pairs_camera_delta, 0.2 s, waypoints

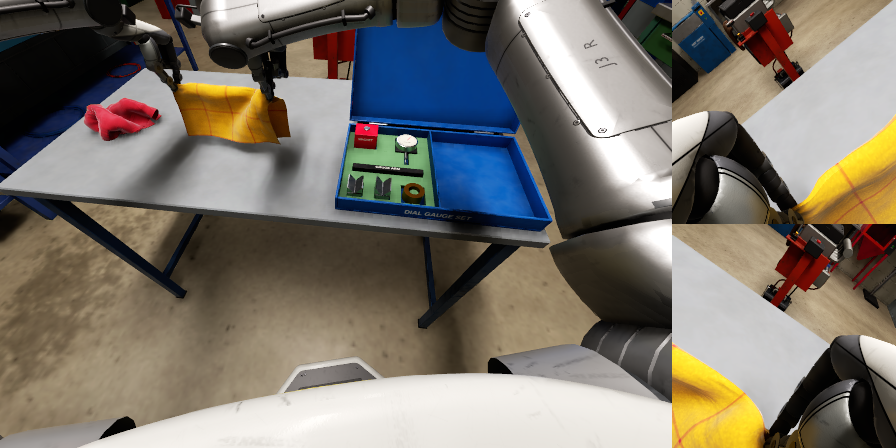R -150 -301 579, 0 59 81, 20 -79 58, 0, tips 17 42 134, 18 56 134, 7 49 67, -11 46 60. L -387 -336 606, 0 59 81, -20 79 -58, 0, tips 17 -43 133, 18 -58 134, 7 -48 68, -12 -47 60. Base. Head -8 54. Camera 1271, 0 -59 -81

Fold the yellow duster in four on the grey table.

R: position x=-1 y=-6 z=-17 rotation rx=+0.1 ry=+0.1 rz=-0.1 thumb thumb_x=+4 thumb_y=+33 thumb_z=-17 index index_x=+6 index_y=-28 index_z=-16 middle middle_x=+0 middle_y=+0 middle_z=+0 ring ring_x=+0 ring_y=-1 ring_z=+0 | L: position x=-1 y=-5 z=-18 rotation rx=+0.0 ry=-0.1 rz=+0.1 thumb thumb_x=+4 thumb_y=-32 thumb_z=-16 index index_x=+6 index_y=+29 index_z=-16 middle middle_x=+0 middle_y=+0 middle_z=+0 ring ring_x=+0 ring_y=+0 ring_z=+0 | base forward=+0 left=+0 turn_left=+0.0 | head pan=-0.1 tilt=-0.1
